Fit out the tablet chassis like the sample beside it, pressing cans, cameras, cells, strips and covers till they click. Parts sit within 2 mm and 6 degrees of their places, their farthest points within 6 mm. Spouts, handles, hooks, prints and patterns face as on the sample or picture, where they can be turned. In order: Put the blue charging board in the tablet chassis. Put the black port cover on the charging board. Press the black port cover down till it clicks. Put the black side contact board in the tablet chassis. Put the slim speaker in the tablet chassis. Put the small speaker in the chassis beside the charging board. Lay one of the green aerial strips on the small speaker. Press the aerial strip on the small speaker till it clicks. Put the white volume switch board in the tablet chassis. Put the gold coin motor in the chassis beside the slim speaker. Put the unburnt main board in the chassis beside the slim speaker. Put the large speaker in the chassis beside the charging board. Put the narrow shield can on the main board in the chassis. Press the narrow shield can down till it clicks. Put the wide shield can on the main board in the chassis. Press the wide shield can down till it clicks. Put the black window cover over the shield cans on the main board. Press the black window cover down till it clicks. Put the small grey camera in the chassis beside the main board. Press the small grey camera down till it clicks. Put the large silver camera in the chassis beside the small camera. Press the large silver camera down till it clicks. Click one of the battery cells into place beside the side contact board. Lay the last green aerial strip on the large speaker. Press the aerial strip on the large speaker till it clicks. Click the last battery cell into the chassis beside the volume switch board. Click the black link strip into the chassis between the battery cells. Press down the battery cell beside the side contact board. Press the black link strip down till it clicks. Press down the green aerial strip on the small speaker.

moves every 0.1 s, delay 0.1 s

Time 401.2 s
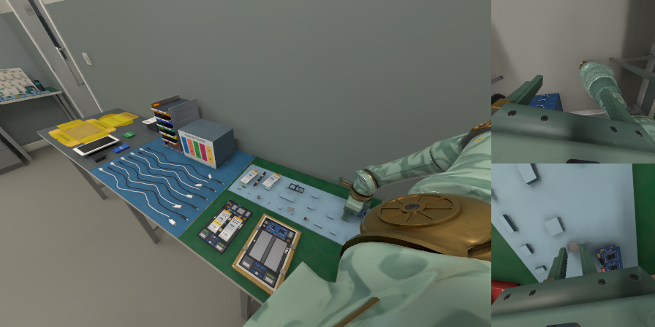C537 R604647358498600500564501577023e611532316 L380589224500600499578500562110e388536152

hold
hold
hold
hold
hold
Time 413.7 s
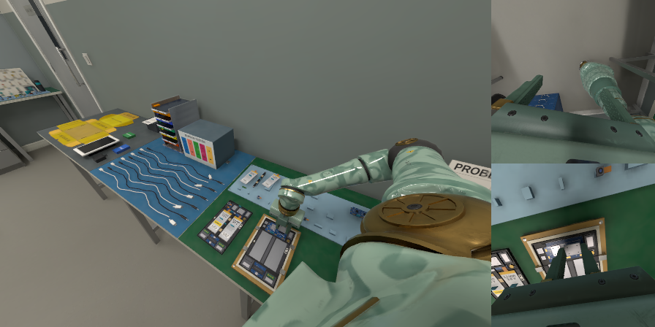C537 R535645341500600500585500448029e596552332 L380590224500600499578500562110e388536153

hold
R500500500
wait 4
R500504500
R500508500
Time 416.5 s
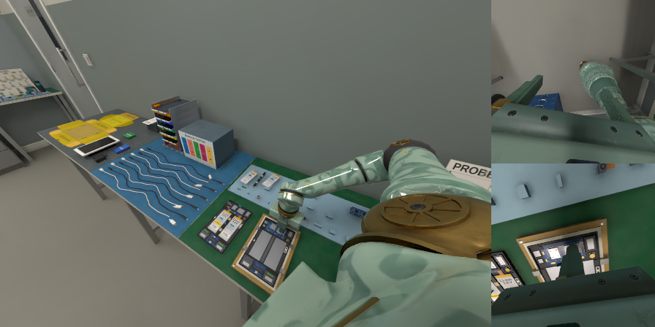C537 R535648342500600501585501448000e594553334 L380590224500600500578500562110e388537154

R500510500
R500505500
R500503500
hold
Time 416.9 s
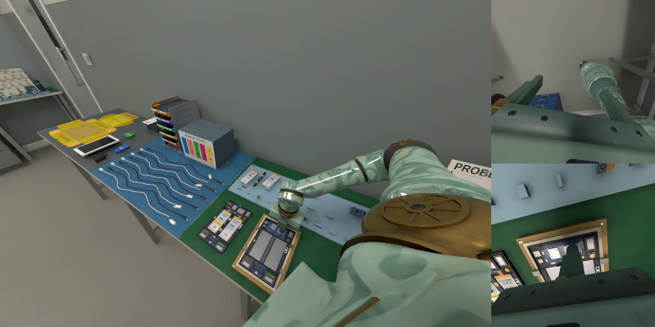C537 R535647341500600500585500448000e594552333 L380590224500600499578500562110e388536153

hold
R500499500
R500493501
R503488506
R506485512500500500540
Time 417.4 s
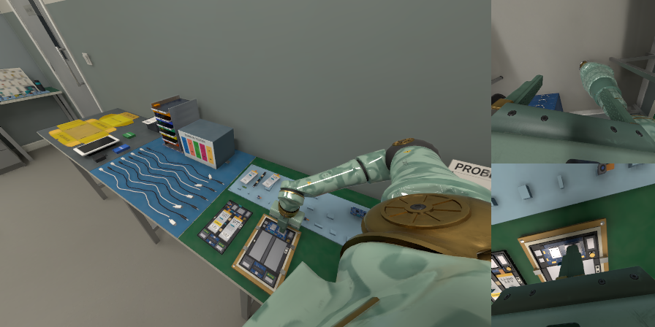C537 R535645341500600500585500448000e595552332 L380590224500600499578500562110e388536152

R512489523500501500540
R516495533500501500540
R520499541500501500537
R522500545
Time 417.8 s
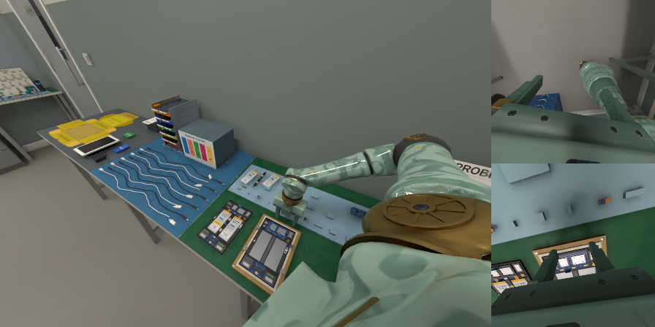C537 R540642352500600500585500447073e597548331 L380590224500600499578500562110e388536153

R523499547
R523499546
R523499547
R522500546
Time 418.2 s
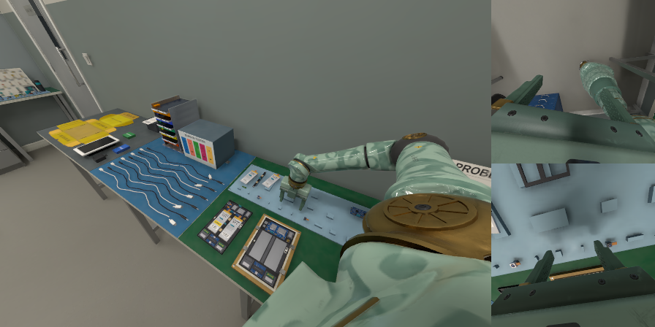C537 R549642372499600499585500447077e596548332 L380590224500600499578500562110e388536153

R522500546501501500500
R522500545
R520501539
R516502533501500499500
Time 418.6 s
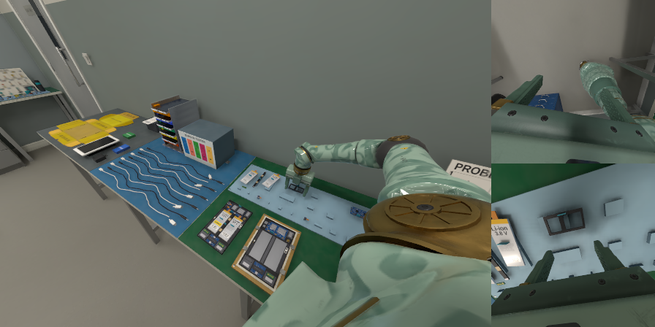C537 R558642391498600500584501446077e591552335 L380590224500600499578500562110e388536152

R511504523
R506506513e487504507
R503504505
R501501502
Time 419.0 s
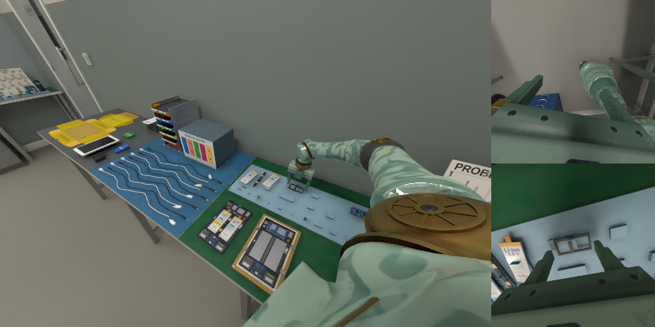C537 R562644399499600500584501446077e584555339 L380590224500600499578500562110e388536152

hold
hold
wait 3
R500505500
R501509500
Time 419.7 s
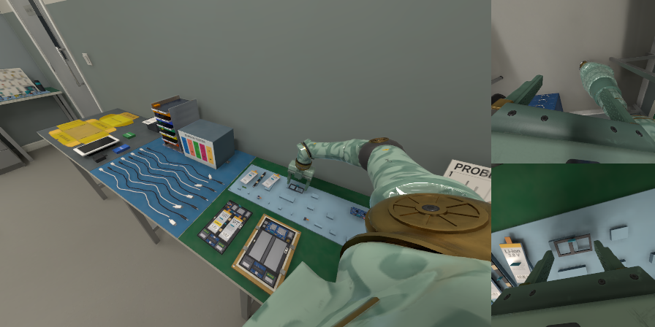C537 R562644400499600500584501446077e584555339 L380590224500600499578500562110e388536153

R500509500
R500506499
R500504499
hold
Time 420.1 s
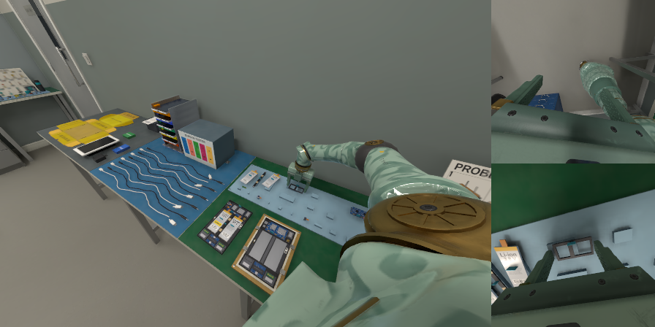C537 R562647399499600500584501446077e582557339 L380590224500600499578500562110e388536152

hold
hold
R500500500500500500493
hold
hold
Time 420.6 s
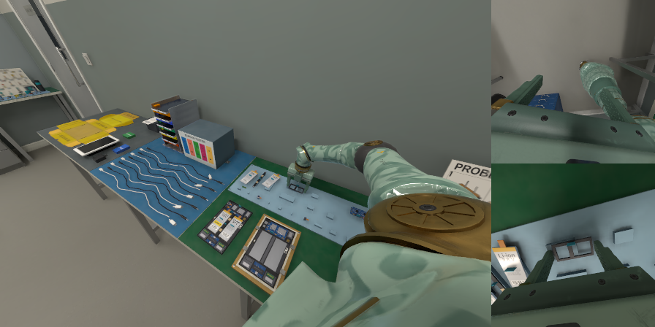C537 R562648400499600500584501446075e582558339 L380590224500600499578500562110e388536153

hold
R500499500
R500497500500500500497
R499491497
R496484491
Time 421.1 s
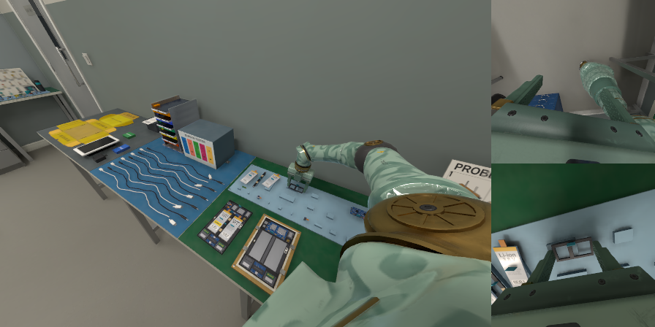C537 R562647399499600500584501446071e582557339 L380590224500600499578500562110e388536152

R490484483
R485489473
R480495464
R477499458
